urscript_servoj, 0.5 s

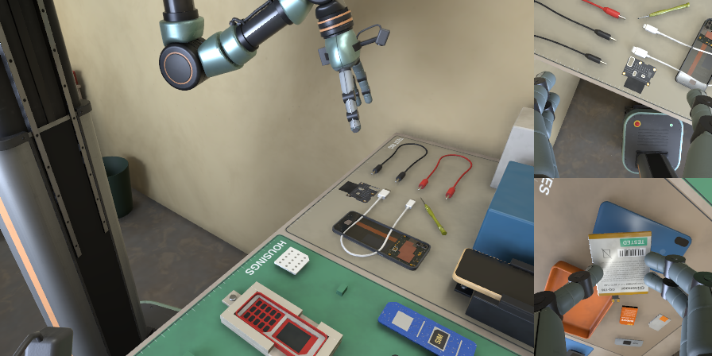R joints -23 66 115 59 -78 7, 338 -432 98, 0 1 -100, 96 28 0, 41, tips 0 -29 145, 12 29 147, -12 29 147. L joints -4 2 129 1 -103 91, 440 241 161, 37 0 -93, 0 -100 0, 126, tips 0 75 145, 12 -74 147, -12 -74 147. Torso joints 794. Base. Camera 471 -440 398, -26 82 -51, 95 31 0
servoj([-0.4094, 1.1488, 2.0141, 1.0258, -1.3674, 0.1257]) # right
rq_move(172) # right
set_thumb([0.000, -0.029, 0.145]) # right
set_index([0.012, 0.029, 0.147]) # right
set_middle([-0.012, 0.029, 0.147]) # right
servoj([-0.0735, 0.0276, 2.2582, 0.0221, -1.8036, 1.5874]) # left
rq_move(0) # left
set_thumb([0.000, 0.075, 0.145]) # left
set_index([0.012, -0.074, 0.147]) # left
set_middle([-0.012, -0.074, 0.147]) # left
set_torso([0.794])
set_base([0.000, 0.000, 0.0000])

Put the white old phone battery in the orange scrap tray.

servoj([-0.4036, 1.1412, 2.0155, 1.0199, -1.3775, 0.1249]) # right
rq_move(202) # right
set_thumb([0.000, -0.022, 0.144]) # right
set_index([0.012, 0.024, 0.146]) # right
set_middle([-0.012, 0.024, 0.146]) # right
servoj([-0.0733, 0.0342, 2.2562, 0.0295, -1.8012, 1.5922]) # left
set_base([0.000, -0.018, -0.1605])
